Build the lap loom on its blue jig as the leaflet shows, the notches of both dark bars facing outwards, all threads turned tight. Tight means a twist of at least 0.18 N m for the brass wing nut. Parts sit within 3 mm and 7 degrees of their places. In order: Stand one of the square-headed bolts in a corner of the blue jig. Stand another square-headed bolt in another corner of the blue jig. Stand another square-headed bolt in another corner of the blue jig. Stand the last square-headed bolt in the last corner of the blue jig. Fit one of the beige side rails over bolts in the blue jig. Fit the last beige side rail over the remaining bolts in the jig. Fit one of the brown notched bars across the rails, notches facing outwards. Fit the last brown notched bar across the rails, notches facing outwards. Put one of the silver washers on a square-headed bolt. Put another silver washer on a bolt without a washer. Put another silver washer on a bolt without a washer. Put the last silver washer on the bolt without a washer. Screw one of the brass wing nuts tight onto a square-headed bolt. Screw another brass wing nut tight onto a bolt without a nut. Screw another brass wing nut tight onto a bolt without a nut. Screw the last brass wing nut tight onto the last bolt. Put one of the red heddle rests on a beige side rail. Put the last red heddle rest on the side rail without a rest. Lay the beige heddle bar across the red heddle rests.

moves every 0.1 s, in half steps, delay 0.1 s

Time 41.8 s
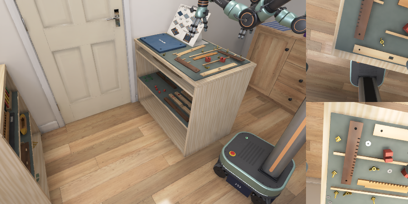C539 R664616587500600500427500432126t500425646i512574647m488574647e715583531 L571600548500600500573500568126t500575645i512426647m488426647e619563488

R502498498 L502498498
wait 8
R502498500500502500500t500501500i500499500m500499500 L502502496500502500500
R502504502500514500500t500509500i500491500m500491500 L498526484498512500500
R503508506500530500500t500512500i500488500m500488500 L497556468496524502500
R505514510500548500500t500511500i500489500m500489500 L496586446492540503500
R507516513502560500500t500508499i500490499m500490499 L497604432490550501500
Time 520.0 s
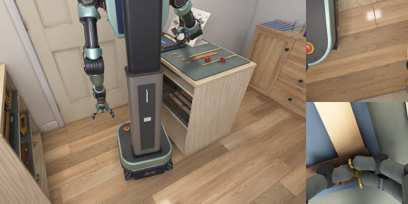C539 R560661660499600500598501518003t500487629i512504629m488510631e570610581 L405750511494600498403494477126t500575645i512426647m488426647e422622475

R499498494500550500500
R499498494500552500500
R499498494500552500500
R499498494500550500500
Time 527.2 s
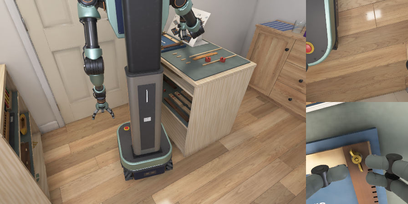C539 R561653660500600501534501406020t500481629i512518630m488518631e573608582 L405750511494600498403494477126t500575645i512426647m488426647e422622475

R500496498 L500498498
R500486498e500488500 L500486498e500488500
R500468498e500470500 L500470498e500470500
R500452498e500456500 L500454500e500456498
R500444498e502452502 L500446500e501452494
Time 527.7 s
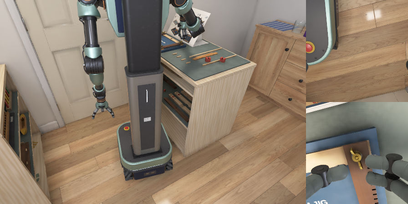C539 R561650660500600501534501406020t500481629i512518630m488518631e573605582 L405747511494600498403494477126t500575645i512426647m488426647e422619475

R500444498e502454502 L500446498e501452492
R500452498e500456500 L498454498e500456498
R498468496e498462496 L498470500e497464512
Le497480512
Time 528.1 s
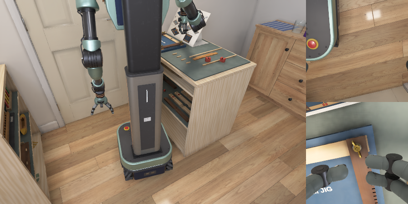C539 R561639660500600501534501406020t500481629i512518630m488518631e573596582 L405736511494600498403494477126t500575645i512426647m488426647e422609474

hold
R500500498
hold
hold
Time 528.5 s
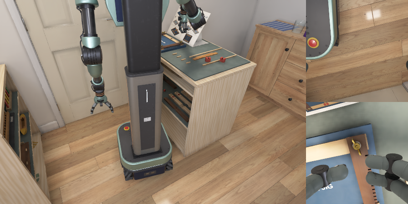C539 R561638660500600501534501406020t500481629i512518630m488518631e573593582 L405735511494600498403494477126t500575645i512426647m488426647e422607476

B501501499
B504506493
B509515483
B515526472
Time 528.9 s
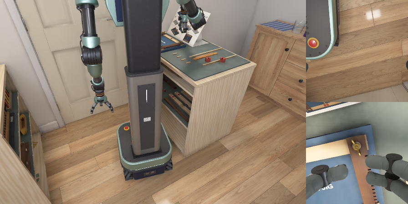C539 R561638659500600501534501406020t500481629i512518630m488518631e572593581 L405735512494600498403494477126t500575645i512426647m488426647e421607476

B521536462
B527544454
B531550446
B535554441
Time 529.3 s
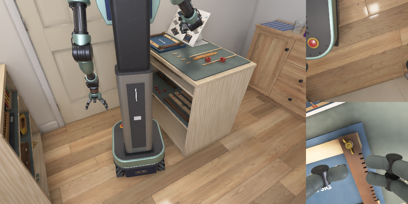C539 R561638654500600501524501403020t500481629i512518630m488518631e564593576 L390735523494600499401494487126t500575645i512426647m488426647e402607487

B536557438
B538558436
B537557436
B536556438
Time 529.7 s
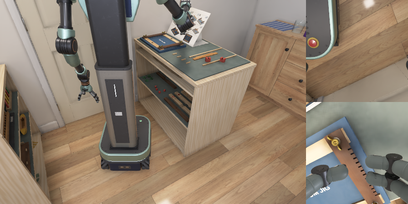C539 R559638647500600501507501400020t500481629i512518630m488518631e548593569 L368735548494600500400494505126t500575645i512426647m488426647e373607510

B534554440
B531548447
B526540455
B521533464
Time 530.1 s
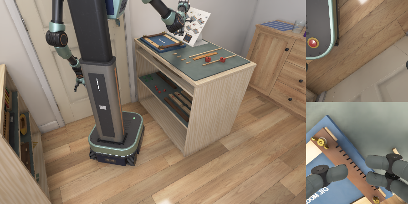C539 R555638641501600501490501401020t500481629i512518630m488518631e533593565 L351735575494600501403494522126t500575645i512426647m488426647e350607536

B514524474
B508515484
hold
hold
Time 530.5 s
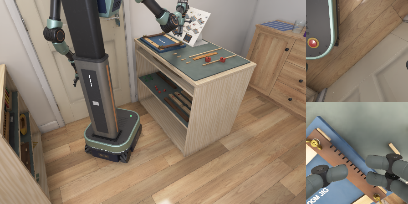C539 R554638638501600500482501402020t500481629i512518630m488518631e525593564 L344735589494600501405494529126t500575645i512426647m488426647e341607550

hold
hold
hold
hold
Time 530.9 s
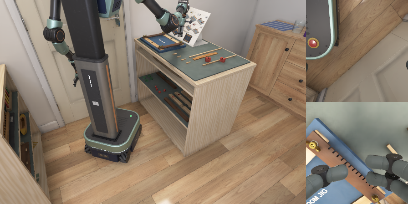C539 R555638637500600501482501402020t500481629i512518630m488518631e525593564 L345734589494600501405494530126t500575645i512426647m488426647e341607550

hold
hold
hold
R516502480500498500500t500493500i500507500m500507500
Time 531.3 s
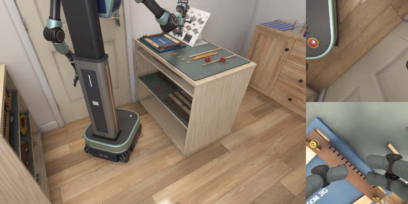C539 R554638637500600501482501402020t500481629i512518630m488518631e525593564 L345735589494600501405494530126t500575645i512426647m488426647e341607550

R534508462500494500500
R554514442500490500500
R563516431500490500500i500503500
R568518424500490500500
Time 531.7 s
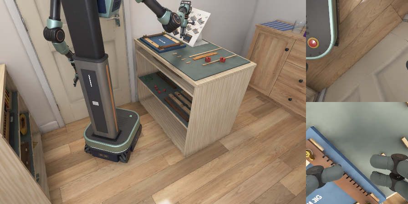C539 R560640631500600500485501401032t500475630i512524630m488524631e529590558 L345735589494600501405494530126t500575645i512426647m488426647e341607550

R568518424500488500500
R568518424500488500500
R570518424500488500500
R569518426500488500500
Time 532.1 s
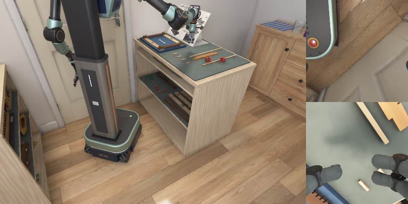C539 R575644615500600500493500400034t500474629i512525631m488525631e537580546 L345735589494600501405494530126t500575645i512426647m488426647e341607550

R569518428500488500500
R571518426500488500500
R567518426500490500500
R565518429500490498500
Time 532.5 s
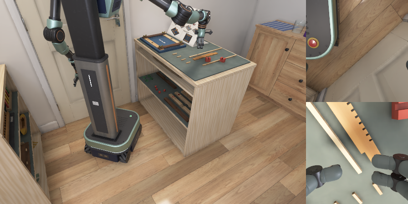C539 R589648601499600500502500400034t500474629i512525631m488525631e540573540 L345735589494600501405494530126t500575645i512426647m488426647e341607550

R561516435500490498500
R551512446500490498500
R539510456
R520504476500496500500
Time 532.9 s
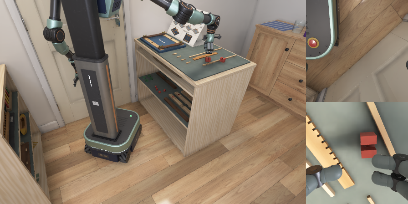C539 R602652587500600500509500400034t500474629i512525631m488525631e541571541 L345735589494600501405494530126t500575645i512426647m488426647e341607550

R507500489
hold
hold
hold
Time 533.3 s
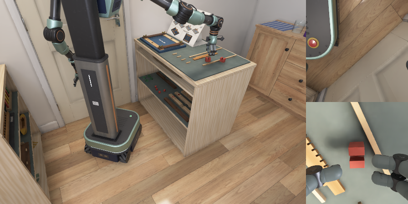C539 R605653584499600500511501401034t500474629i512525631m488525631e541571542 L345735589494600501405494530126t500575645i512426647m488426647e341607550

hold
R496522498500502498500
R496546498
R496554500500502500500
R498542502
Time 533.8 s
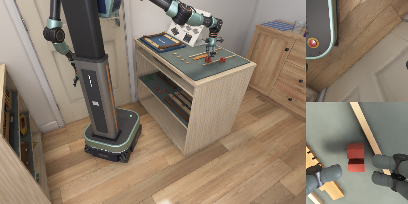C539 R605658583500600500510500400034t500474629i512525631m488525631e540574544 L345735589494600501405494530126t500575645i512426647m488426647e341607550

R498526500
hold
hold
hold
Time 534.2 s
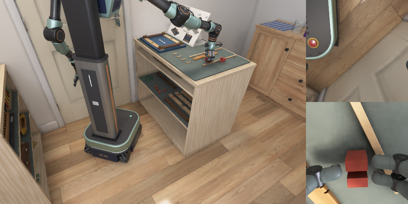C539 R605664584500600500509500400034t500474629i512525631m488525631e539578550 L345735589494600501405494530126t500575645i512426647m488426647e341607550

R496496498t500507500i500495500m500495500
hold
Ri500495500m500495500
Ri500495500m500495500
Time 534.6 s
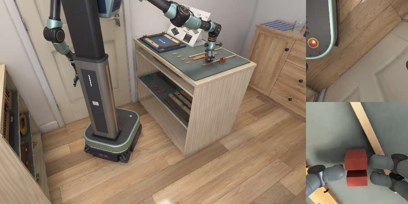C539 R605664583500600500509500400026t500479630i512522631m488522631e539578549 L345735589494600501405494530126t500575645i512426647m488426647e341607550

Rt500501500i500495500m500495500
Rt500497500i500495500m500495500
R498494500t500499499i500499499m500499499
R498488500t500503497i500498498m500498498
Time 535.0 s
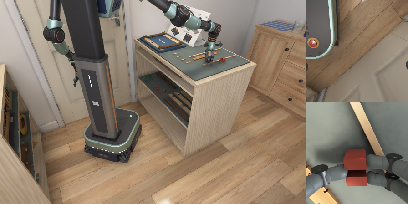C539 R605664583500600500509500400021t500479630i512517631m488517631e539578549 L345735589494600501405494530126t500575645i512426647m488426647e341607550

R498482500t500508496i500497498m500497498
R498478498m500496498
R498476498t500508497i500495498m500494498
R498476498i500494498
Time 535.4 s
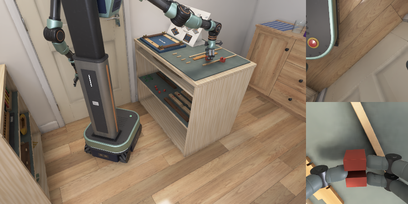C539 R605661584500600500509500400019t500481628i512517630m488517630e539576547 L345735589494600501405494530126t500575645i512426647m488426647e341607550

R498482500
hold
hold
hold
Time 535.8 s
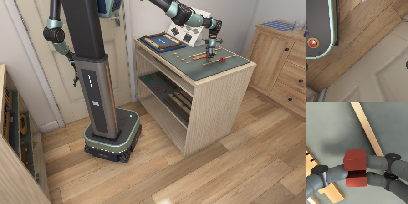C539 R605658584500600500509500400019t500481629i512516630m488517630e540575545 L345735589494600501405494530126t500575645i512426647m488426647e341607550

hold
R498468498
R492442503500496498500
R468436522500484498500
R438454543500470500500
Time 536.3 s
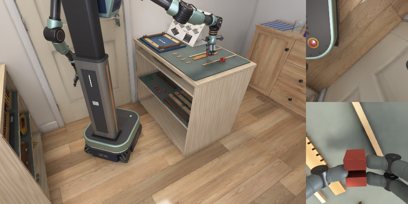C539 R604652584501600500511500401019t500481629i512516630m488517630e541571541 L345735589494600501405494530126t500575645i512426647m488426647e341607550

R416474557500458502500
R406490564500452502500
R403498569500448502500
R405500569500450502500
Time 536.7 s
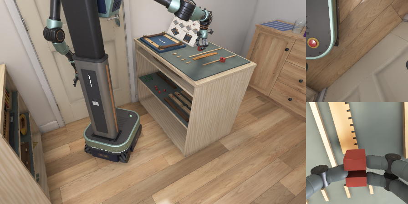C539 R587647596500600500540500408019t500481629i512516630m488517630e543566534 L345735589494600501405494530126t500575645i512426647m488426647e341607550

R403498571500450502500
R403496571500450502500
R403496569500450502500
R405498569500450502500
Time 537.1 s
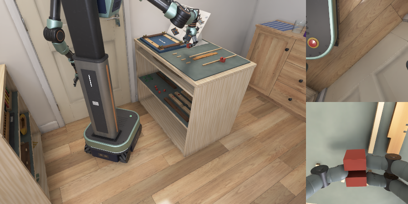C539 R568647611499600500570500429019t500481629i512516630m488517630e538576538 L345735589494600501405494530126t500575645i512426647m488426647e341607550

R405498569502450502500
R405498569502450500500
R403498569502450500500
R405498567500450500500
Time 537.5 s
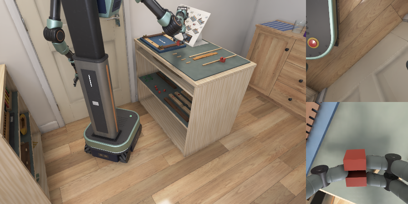C539 R549647625499600500591501458019t500481629i512516630m488517630e528591548 L345735589494600501405494530126t500575645i512426647m488426647e341607550

R403498569500448502500
R403498569500448502500
R405498569500450500500
R403498569502450500500
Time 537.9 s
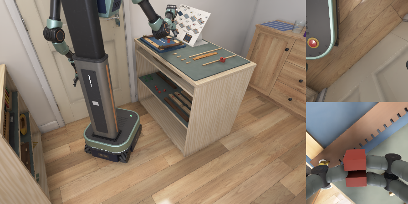C539 R529647639498600500600502493019t500481629i512516630m488517630e512603562 L345735589494600501405494530126t500575645i512426647m488426647e341607550

R407498566502450500500
R406498564502450502500
R408498562500452502500
R412500562502454500500
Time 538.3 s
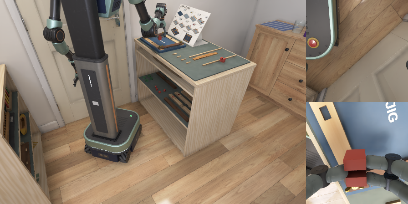C539 R510647654497600500596502528019t500481629i512516630m488516630e493608578 L345735589494600501405494530126t500575645i512426647m488426647e341607550

R433512549502464500500
R455522531502476500500
R477516513500488500500
R490506503
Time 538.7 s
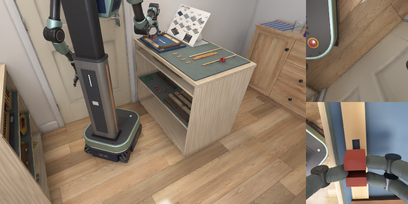C539 R498650663498600500587502549019t500481629i512516630m488516630e480607587 L345735589494600501405494530126t500575645i512426647m488426647e341607550

hold
hold
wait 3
R502500498
hold
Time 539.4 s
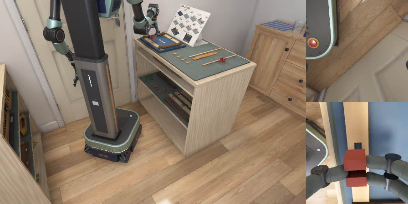C539 R497651663498600500587502550019t500481629i512516630m488516630e478607588 L345735589494600501405494530126t500575645i512426647m488426647e341607550

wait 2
R500500498
R500504500
R498508502
R498508504
